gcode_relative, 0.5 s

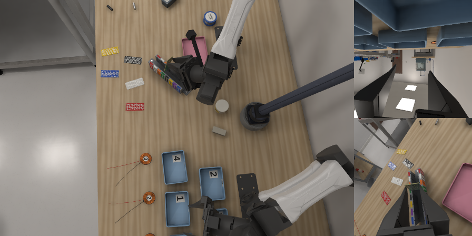R 285 -203 105, 67 -39 -63, -68 -67 -29, 28. L 279 320 94, 89 -21 -40, 30 94 19, 75. Camera 310 201 905, -3 -24 -97, -100 9 1

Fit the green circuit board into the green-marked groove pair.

T1 G91 G1 X-2.5 Y0.3 Z-0.8 A1.1 B0.8 C-1.1 S18.4
